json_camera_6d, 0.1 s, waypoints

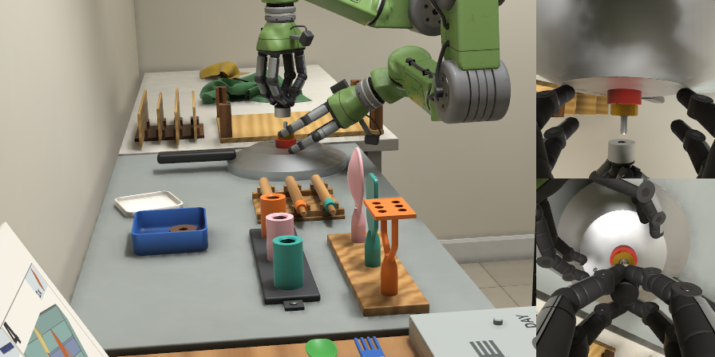R 27 -157 1749, 2 97 26, -78 18 -60, 0, tips 19 -6 147, 18 5 146, -18 7 147, -18 -4 145. L 62 -87 1753, -79 44 43, -34 26 -90, 98, tips 18 57 147, 18 -57 147, -18 -57 147, -18 57 147. Base. Camera 1236, -4 -97 -26
{"right": {"position": [0.027, -0.157, 1.749], "rotation": [0.627, 0.190, -0.756, -0.779, 0.180, -0.601], "gripper": 0.000, "thumb": [0.019, -0.006, 0.147], "index": [0.018, 0.005, 0.146], "middle": [-0.018, 0.007, 0.147], "ring": [-0.018, -0.004, 0.145]}, "left": {"position": [0.062, -0.087, 1.753], "rotation": [0.507, 0.860, 0.056, -0.341, 0.260, -0.903], "gripper": 0.098, "thumb": [0.018, 0.057, 0.147], "index": [0.018, -0.057, 0.147], "middle": [-0.018, -0.057, 0.147], "ring": [-0.018, 0.057, 0.147]}, "base": [0.000, 0.000, 0.000]}

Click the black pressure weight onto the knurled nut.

{"right": {"position": [0.032, -0.156, 1.747], "rotation": [0.636, 0.177, -0.751, -0.771, 0.186, -0.609], "gripper": 0.000, "thumb": [0.018, 0.007, 0.141], "index": [0.018, -0.008, 0.139], "middle": [-0.018, -0.011, 0.138], "ring": [-0.018, 0.007, 0.140]}, "left": {"position": [0.063, -0.071, 1.753], "rotation": [0.533, 0.845, 0.039, -0.335, 0.254, -0.907], "gripper": 0.096, "thumb": [0.022, 0.054, 0.147], "index": [0.018, -0.057, 0.147], "middle": [-0.018, -0.057, 0.147], "ring": [-0.018, 0.057, 0.147]}, "base": [0.000, 0.000, 0.000]}
